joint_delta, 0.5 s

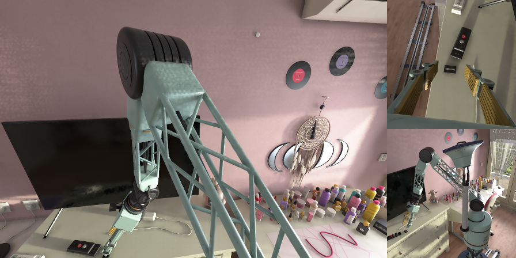R joints -40 41 123 98 29 29, 490 602 283, -7 57 -82, 99 13 0, 74. Torso joints 268. Base. Camera 73 212 978, 94 2 -34, 2 -100 0

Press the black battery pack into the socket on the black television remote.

R492521492528503473492 B500500500
